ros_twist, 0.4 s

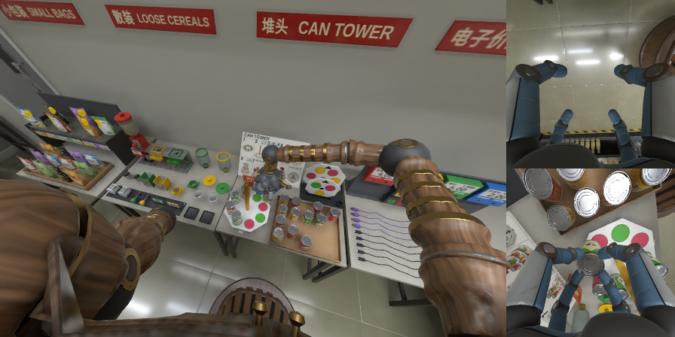R 612 57 152, -1 -1 -100, -32 95 -1, 45, tips 0 -32 178, 32 0 177, 0 33 177, -33 0 177. L 80 782 27, 0 0 -100, 64 -77 0, 120, tips 0 70 179, 69 0 179, 0 -69 179, -69 0 179. Base. Camera 112 21 934, 63 15 -76, 23 -97 0

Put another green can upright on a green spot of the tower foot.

right_twist: {linear: {x: 0.064, y: 0.138, z: -0.099}, angular: {x: 0.00, y: -0.01, z: 0.60}}
right_gripper: {position: 0.030}
right_thumb: {thumb_x: 0.000, thumb_y: 0.000, thumb_z: 0.000}
right_index: {index_x: 0.000, index_y: 0.000, index_z: 0.000}
right_middle: {middle_x: 0.000, middle_y: 0.000, middle_z: 0.000}
right_ring: {ring_x: 0.000, ring_y: 0.000, ring_z: 0.000}
left_twist: {linear: {x: 0.000, y: 0.000, z: 0.000}, angular: {x: 0.00, y: 0.00, z: 0.00}}
left_gripper: {position: 0.121}
left_thumb: {thumb_x: 0.000, thumb_y: 0.000, thumb_z: 0.000}
left_index: {index_x: 0.000, index_y: 0.000, index_z: 0.000}
left_middle: {middle_x: 0.000, middle_y: 0.000, middle_z: 0.000}
left_ring: {ring_x: 0.000, ring_y: 0.000, ring_z: 0.000}
cmd_vel: {linear: {x: 0.000, y: 0.000}, angular: {z: 0.000}}
